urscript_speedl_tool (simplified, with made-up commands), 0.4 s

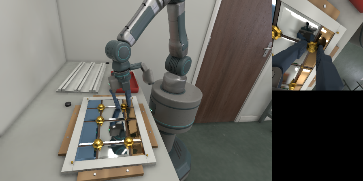R -12 371 548, 18 98 6, 92 -19 33, 34. Base. Camera 405, 4 48 88, 100 -8 0

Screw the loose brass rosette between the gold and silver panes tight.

speedl(in_tool([0.027, -0.013, -0.002, 0.00, 0.43, -2.07]), a=5)
rq_move(160)
set_base([0.000, 0.000, 0.000])
